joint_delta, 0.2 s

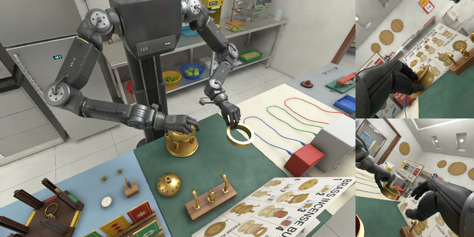R joints 36 49 -61 107 74 -9 -12, 511 -52 225, 30 57 -77, 55 55 63, 31, tips 12 18 104, 20 61 105, 5 61 105, -8 34 56, -18 32 50. L joints 23 42 -60 110 -31 -54 83, 533 142 156, 57 -4 -82, -82 4 -57, 6, tips 16 -29 106, 18 -48 106, 5 -46 104, -8 -34 56, -18 -33 50. Torso joints 854. Base. Camera 872 -298 705, -64 33 -69, 49 87 -4

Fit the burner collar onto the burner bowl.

R387410676476296411671499t500500500i500500500m500499500r500500499l500500500 L508511491612541429435494t500492498i499506498m500505497r500500500l500500500 B500500500
